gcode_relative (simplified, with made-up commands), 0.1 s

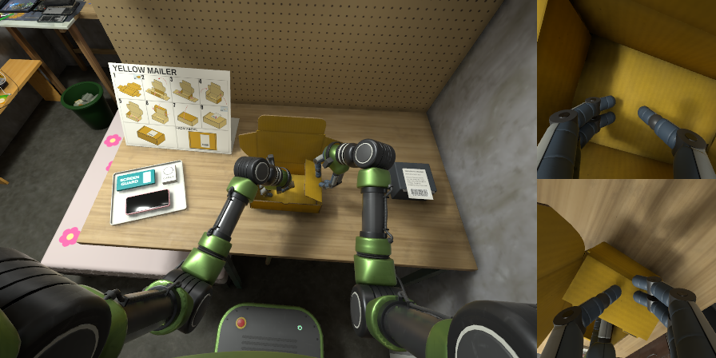R 550 -134 102, 1 20 -98, -79 -59 -13, 14, tips 0 -15 144, 12 16 147, -12 16 147. L 539 10 22, 21 1 -98, 23 -97 4, 29, tips 0 24 146, 12 -23 147, -12 -21 146. Base. Camera 95 4 830, 52 4 -85, 7 -100 0

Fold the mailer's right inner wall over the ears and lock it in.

T1 G91 G1 X0.0 Y0.0 Z0.0 A0.0 B0.0 C0.0 S17.1
T2 G91 G1 X0.0 Y0.0 Z0.0 A0.0 B0.0 C0.0 S36.4
T2 M100 (middle) 0.0 -1.2 -0.8
